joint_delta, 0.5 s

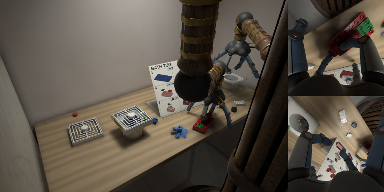R joints 16 -11 15 117 3 -107 -119, 389 -440 968, 0 0 -100, 0 100 0, 42, tips 0 -31 163, 146 0 157, 0 31 163, -146 0 157. L joints -43 4 -21 77 1 -81 -8, 309 -177 789, 1 0 -100, -32 95 0, 41, tips 0 29 162, 116 0 177, 0 -31 163, -116 0 176. Torso joints 639. Base. Camera -222 566 1432, 73 -46 -51, -54 -84 -2

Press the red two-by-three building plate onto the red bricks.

R496489498443501568504501t500500501i500500500m500500500r500500500 L501494500511498496499504t500502501i500500500m500498501r500500500 B500500500
